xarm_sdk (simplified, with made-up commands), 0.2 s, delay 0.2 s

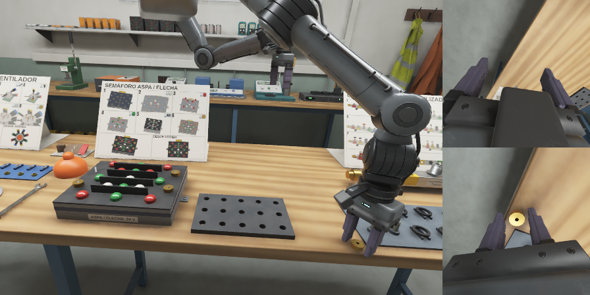R 325 -686 18, 0 1 -100, -25 97 0, 41. L 460 -51 271, 0 0 -100, 0 -100 0, 94. Base. Camera -104 -979 399, 30 88 -38, 95 -30 4
right.set_servo_cartesian([324.7, -685.7, 18.3, 179.7, 0.2, -165.3])
right.set_gripper_position(366)
left.set_servo_cartesian([460.5, -50.6, 270.6, -180.0, 0.0, 0.0])
left.set_gripper_position(850)
base.move(0.0, 0.0, 0.0)

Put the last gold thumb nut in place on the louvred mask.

right.set_servo_cartesian([324.8, -684.4, 18.1, 180.2, 0.3, -165.2])
right.set_gripper_position(17)
left.set_servo_cartesian([460.6, -50.5, 270.6, -180.0, 0.0, 0.0])
base.move(-0.2, 0.1, 0.0)
